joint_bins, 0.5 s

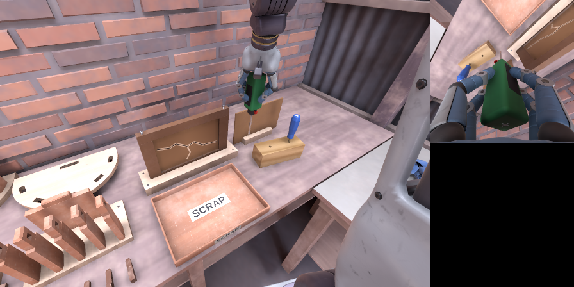R joints 4 9 109 -4 49 -68, 788 -53 309, 22 -7 -97, 41 91 3, 23, tips 19 -19 145, 18 20 146, -18 17 146, -18 -17 145. Torso joints 422. Base. Head -12 41. Camera 289 173 581, 74 -16 -66, -21 -98 0

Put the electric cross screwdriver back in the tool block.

160 146 131 124 104 136 18 128 128 128 128 128 128 128 128 128 128 128 128 128 128 128 128 128 128
